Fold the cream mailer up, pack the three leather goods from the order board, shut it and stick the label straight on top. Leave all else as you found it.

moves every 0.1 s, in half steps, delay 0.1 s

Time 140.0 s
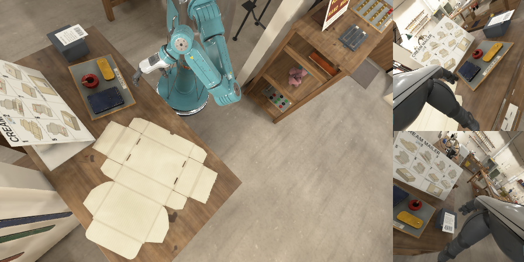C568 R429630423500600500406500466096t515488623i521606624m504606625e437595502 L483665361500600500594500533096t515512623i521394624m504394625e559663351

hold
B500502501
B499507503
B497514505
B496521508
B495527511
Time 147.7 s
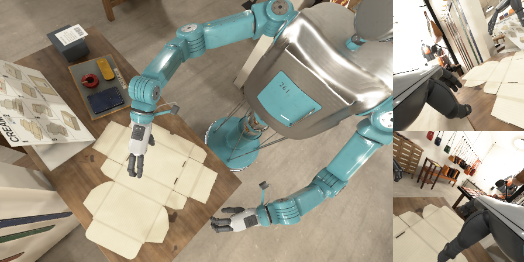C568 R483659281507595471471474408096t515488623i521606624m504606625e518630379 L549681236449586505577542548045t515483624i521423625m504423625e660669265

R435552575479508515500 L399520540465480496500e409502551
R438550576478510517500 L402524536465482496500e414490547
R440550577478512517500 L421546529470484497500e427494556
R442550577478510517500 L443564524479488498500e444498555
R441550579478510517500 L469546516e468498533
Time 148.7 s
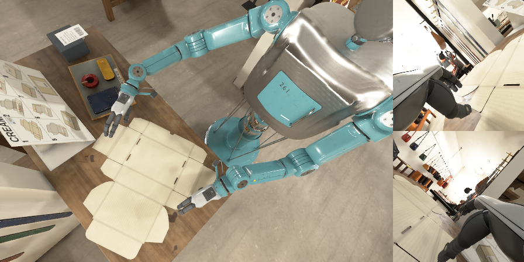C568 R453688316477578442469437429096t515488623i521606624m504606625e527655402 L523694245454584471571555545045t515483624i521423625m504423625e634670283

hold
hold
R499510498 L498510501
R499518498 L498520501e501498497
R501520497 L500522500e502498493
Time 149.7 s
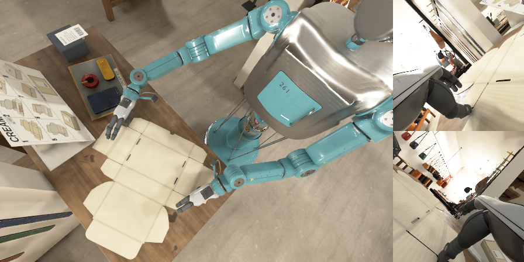C568 R454693314476578442470437428096t514488623i521606624m504606625e529658398 L522698246454584471571554545045t515483624i521423625m504423625e634669282

R537502499506492498500 L520500492501500497500e520502483
R542504500505490496500t502499500 L524500490e522504485
R544504501507488496500 L526502488503500497500e524506484
R551504501508488498500 L527502487
R554504500508488498500 L528502489503500497500t500501501
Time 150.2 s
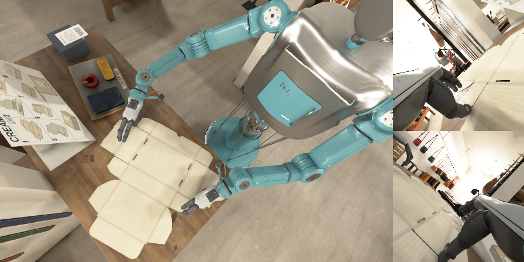C568 R465694314482582445475442422096t514488623i521606624m504606625e530658405 L528698244456585472572552546045t515483624i521423625m504423625e639670278

R559504501510486497500t502499500 L532502488501500496500
R561504500510484497500t503499500e495484533 L531500486501500496500
R565504499510486497500 L533502486503500497500t500502500
R565504501505492496500 L533502486503500497500
R566502503501496497500 L535502485503500495500
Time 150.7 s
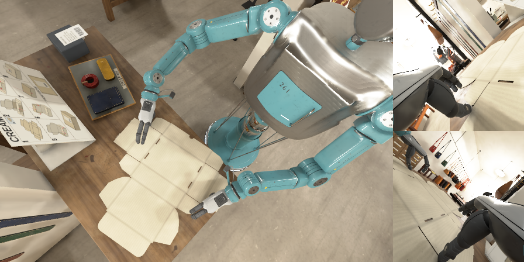C568 R481695315490587451483450415096t515488623i521606624m504606625e529655415 L536699241459587474574549547044t515482625i521423625m504423625e646671274

R564502505 L535502485503500495500t499503500
R566502505 L536502487503500495500
R566502505 L536502487503500495500
R568500504 L536502487t500503500
R568502502t503499500 L533502486503500497500
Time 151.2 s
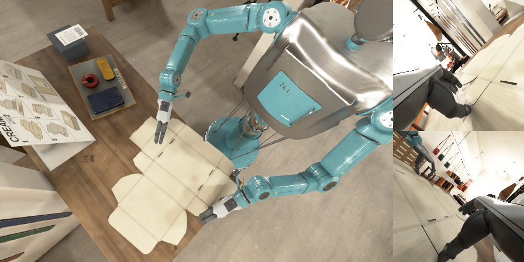C568 R498695316491587451484450415096t515488623i521606624m504606625e530651425 L546699237463590476576545548045t515483624i521423625m504423625e654671270

R568500502 L533502486503500495500
R565502501500498500500 L534502487503500495500
R561502502 L532502488503500497500
R561502500502492499500t502500500 L530502489503500497500
R561504500506488498500 L528502489503500497500
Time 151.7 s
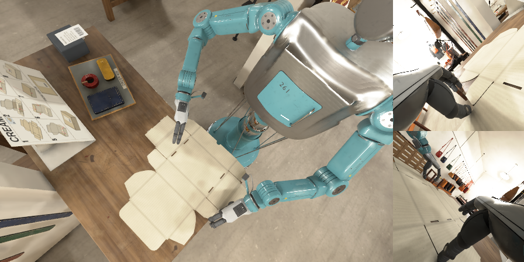C568 R517695317492587452487451414096t516487623i521606624m504606625e538657431 L556699234466591478577540549046t515484624i521423625m504423625e663670265

R558504499506486498500t502501500 L526502490503500497500
R556504497506486498500 L527500492501500496500
R552504499506486498500 L525500492501500496500
R547502498504488501500 L521500493501500497500t501501500
R541502498504490501500t501501501 L519502494
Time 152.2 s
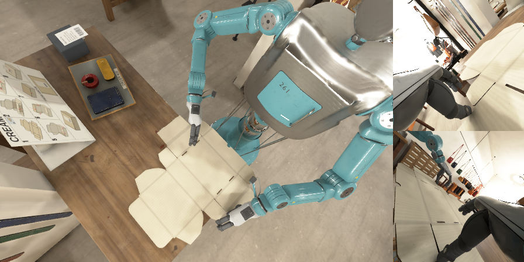C568 R531696317498590456496456410096t516487622i521606624m504606625e538657431 L562699232469593480579537549047t514485624i521423625m504423625e668669263

R535500500504492499500t500501501 L517500493501500497500
R521498506502494499500 L509498489502500499500
R508494512502494499500t499501500 L504492484499500503500t501500500
R501482510 L501480489t500499500
R499468504 L501468496
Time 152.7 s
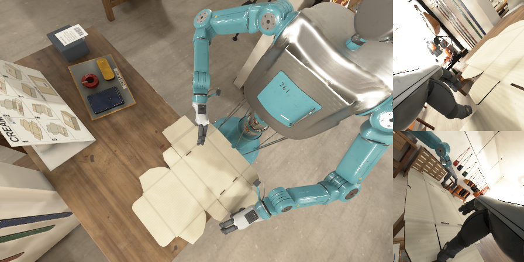C568 R537695319501591459502459409096t516488623i521606624m504606625e538655432 L565698229468593480579537549047t516485624i521423625m504423625e671668261

R501476502 L502476499
R500490500
hold
hold
L500500500
Le493516517
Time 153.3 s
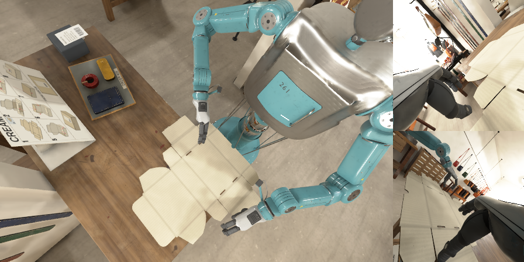C568 R537692319501591459502459409096t516488623i521606624m504606625e537654432 L565695229468593480578537549047t515485624i521423625m504423625e671667261

L498498501e486530536
Le481534546
Le479532546
L502502499e481528541
Le489516524
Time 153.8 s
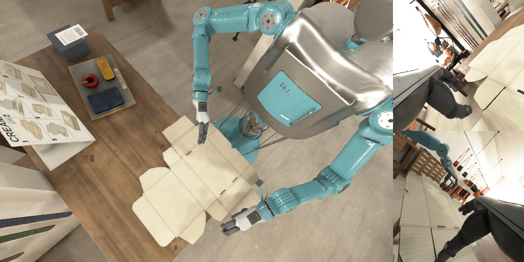C568 R537692319501591459502459409096t516488623i521606624m504606625e537654432 L565694229468593480579537549047t515485624i521423625m504423625e668673269

hold
hold
hold
R500486481506492505500 L513484527499500503500
R503472461511482509500 L528468556497502505500
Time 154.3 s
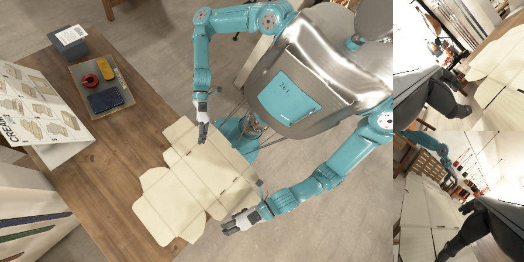C568 R537692319501591459503459409096t516488623i521606624m504606625e537654432 L565694229468593480578538549047t515484624i521423625m504423625e667675272

R504480446514476510500 L539476578496504508500
R505500442516474512500 L544494589495504510500
R506510437517472514500 L546504595495504510500
R506510437517470514500 L547504597495504510500
R508510437519470513500 L549504596495504510500
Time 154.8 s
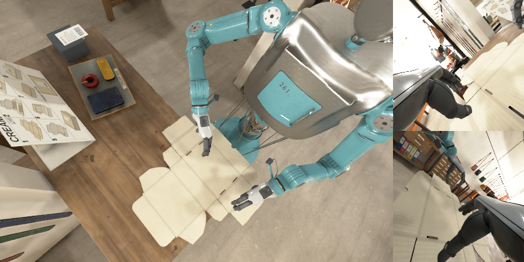C568 R538690304499596472528474408096t516488623i521606624m504606625e530656413 L576690251460589477576546545047t515484624i521423625m504423625e680681284

R508510437519472513500 L549504596495504510500
R506510437517472514500 L546506595494504508500
R506512437517472514500 L546506595494504508500
R505512436517472516500 L546506595495504510500
R506516439517474514500 L539512593495504510500
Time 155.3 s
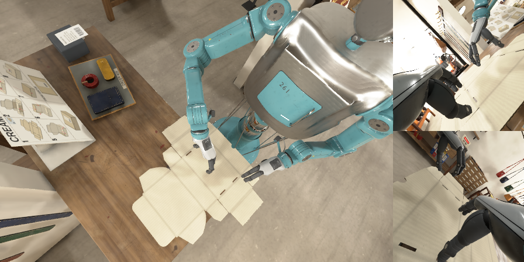C568 R539693288492599487554494416096t516488623i521606624m504606625e527654386 L588691276452584474574555540047t515484624i521423625m504423625e698682307

R505536456511480509500 L514538579496502508500
R503554476506488506500 L486560563
R500552492 L482546537
R499534496 L491516513500502500500
R498524501 L500502500
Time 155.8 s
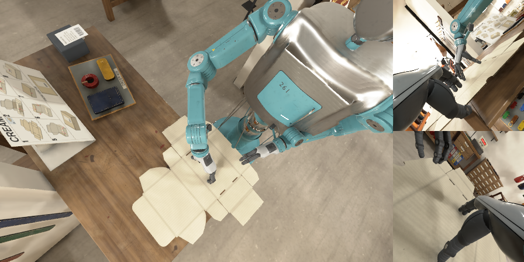C568 R540702280488599492565502424096t516488623i521606624m505606624e532653371 L590700292448580472571559537046t515484624i521423625m504423625e703678331

R499522503
hold
hold
Rm499502502
hold
L499500496
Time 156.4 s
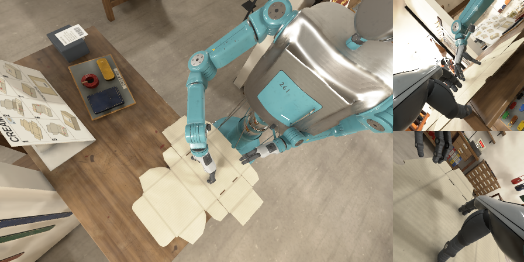C568 R540702280488599490565500424096t516488623i521605624m505605625e532654371 L590700292448581473572559537046t515484624i521423625m504423625e703678330

Rm499503501 L498500494
Rm499503501
Ri500501499m499504501
hold
hold
Ri500501500
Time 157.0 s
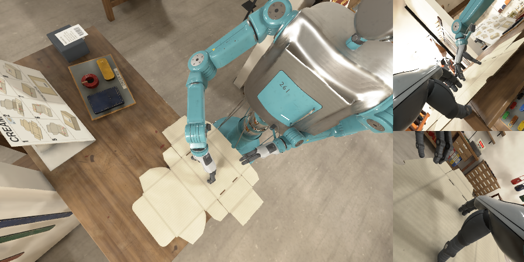C568 R540702280488599490565500424096t516488623i521606624m504605625e532654372 L590700292448581473572559537046t515484624i521423625m504423625e703678329

Rm498505501
Ri500499501
hold
hold
Rm498506500 L493512492
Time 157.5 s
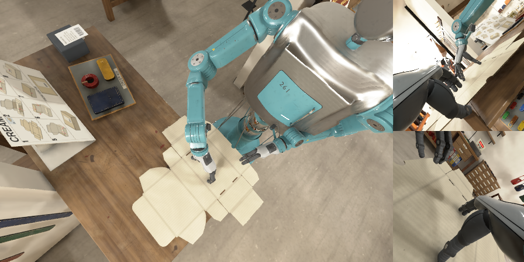C568 R540702280489599490565500424096t516488623i521606624m504605626e532654372 L590700292448581473572559537046t515484624i521423625m504423625e703678329

L487520485
L482516483e486512481
L482506483e485512478
Rm499506500 L490494486e492506481
L496482493e498502488
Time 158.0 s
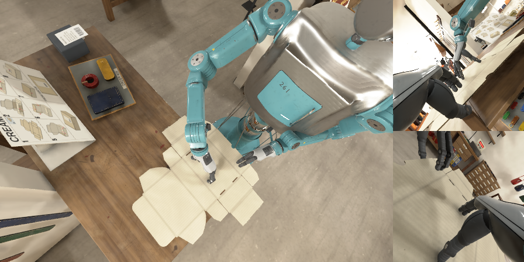C568 R540702280489599490565500424096t516488623i521606624m504606626e532654372 L587703289447581473572559537046t515484624i521423625m504423625e700680326

L496474495t500499500e498504488
L494470494e495506483
Rm501501501 L489466491t499497500e492508467
Rm501500501 L486464488501500497500t499496500e485510450
Rm501499501 L480466481503500495500t499494500e473514446
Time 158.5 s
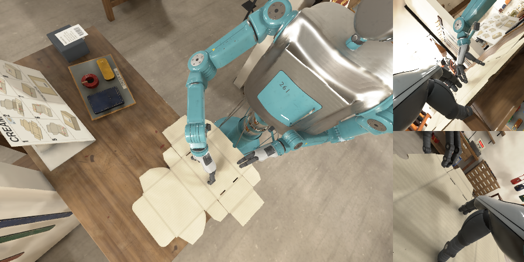C568 R540702280488599490565500424096t515488623i521606624m503610625e532654371 L585695288448581473572559537050t515488625i521423625m504423625e698682319

Rm502498501 L473468475504500492500t500492500
L471470473506500492500
Rm503497501 L469474474505500490500t500489499
Ri502498501m504496501 L466478471505500490500t500488499
Rm504495501 L465482469505500490500t500488499
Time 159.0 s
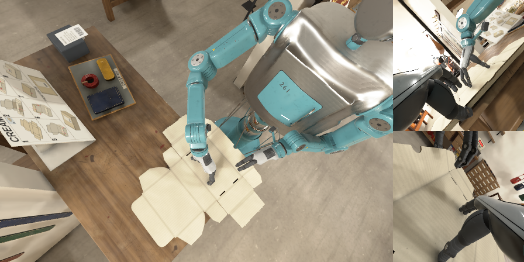C568 R540702279488599490564500423096t515488623i520607624m502610625e532654371 L580689283453585476576553539051t515489625i521423625m504423625e689685310

Ri502498501 L462488466505500490500t500488499e446502446
Rt500499499i502498501m504494501 L462496466505500490500t500488499e448496434
Rt500498499m505493501 L464504465505500490500t501488499e454494445
Rt500497498 L465510467504500492500e457496463
Rt499498500m505492501 L468512470t500489499
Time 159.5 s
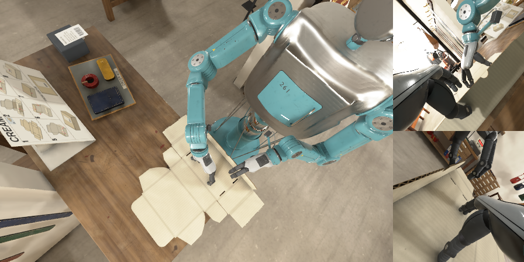C568 R540702279488599490564500423096t515486622i521606624m503609625e532654371 L571687275463591481581542542047t516485624i521423625m504423625e674685295

Rt500501501m504492501 L471516473
Rt500502502 L476520476500500500500
Rm504491502 L479522479
L487518485t499494499
Rm503491502 L496512495t499493499
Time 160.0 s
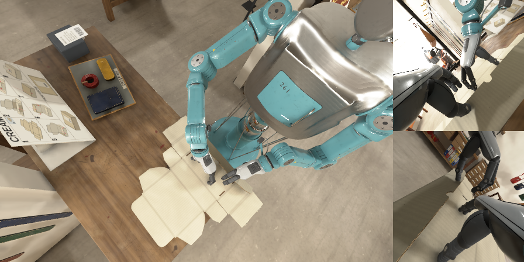C568 R540702279488599490564500423096t515487623i521605624m504608624e532654371 L566690271464591481581541542044t516482624i521423625m504423625e670684293

Rm503491502 L524496516497500505500t499493499
Rt500501500 L554484540495500510500t499494499
Rm502491503 L579492547491502513500t499498500e599502555
Rm502490503 L587512536493506511500t499502500
L574528496498514501500t500504501
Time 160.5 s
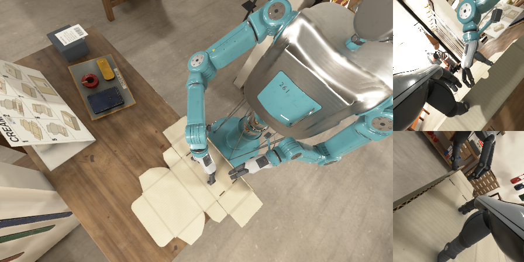C568 R540702279488599490564500423096t515488623i522605624m505608625e532654371 L578688278458588478579548540038t515476623i521423625m504423625e688684301

Ri501500500 L556534458504524486500t500506501
L543534436508528479500t501506501
Ri500501500m502490502 L537528436510526478500
L523516459506516486500
L507506483t500501500
